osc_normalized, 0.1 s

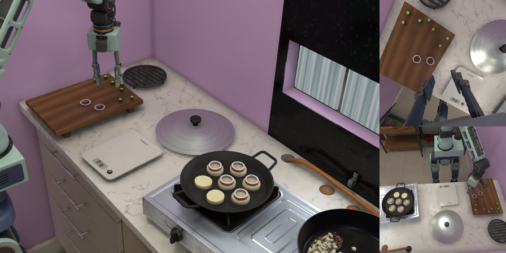R 503 170 193, 0 0 -100, 74 -68 0, 51. Base. Camera -231 -1235 1101, 50 65 -57, 80 -60 2

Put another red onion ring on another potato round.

[-0.010, 0.101, -0.089, -0.003, 0.000, 0.082, 0.27, 0.000, 0.000, 0.000]
